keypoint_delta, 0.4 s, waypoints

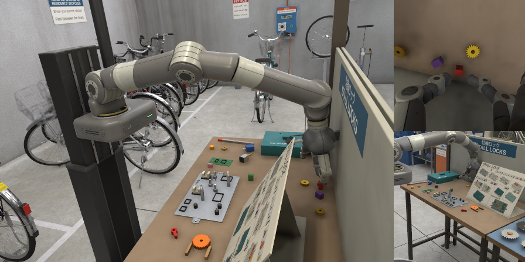R 367 540 835, 12 99 -2, 11 0 99, 30, tips 0 -28 176, 30 122 159, 0 26 178, -30 124 157. Base. Camera 599, -4 38 93, 99 10 0

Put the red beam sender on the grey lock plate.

R500525499502501497500500506t500500500i500503498m500500500r500500500 B500500500
